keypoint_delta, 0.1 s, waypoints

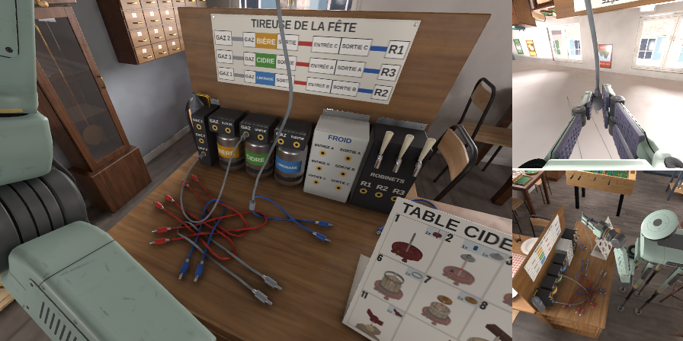R 15 -171 421, 73 -11 67, -68 0 74, 15. Base. Camera 563, 0 63 78, 100 0 0

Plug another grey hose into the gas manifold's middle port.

R501479499489500514509500492 B500500500
